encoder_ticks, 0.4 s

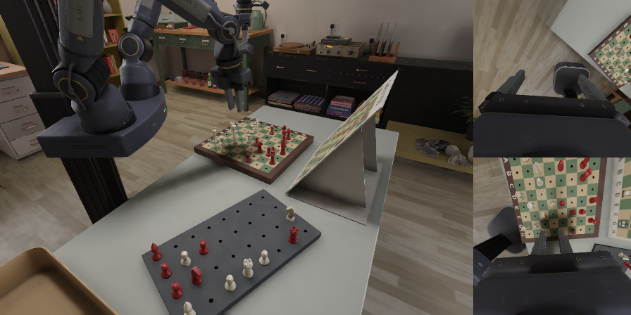R joints 3 28 14 105 -27 47 -26, 470 -147 181, 11 14 -98, 80 -60 0, 24. L joints 1 24 -3 79 -19 77 0, 504 309 289, 0 0 -100, 0 -100 0, 110. Torso joints 506. Base. Camera 492 -877 468, -3 84 -55, 100 2 -2
2077,2369,2211,3237,1738,2582,1752,24,2064,2323,2014,2942,1829,2920,2051,110,506,0,0,2048

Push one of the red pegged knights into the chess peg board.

2044,2268,2226,3368,1753,2565,1809,24,2064,2324,2014,2941,1828,2920,2051,110,506,0,0,2048
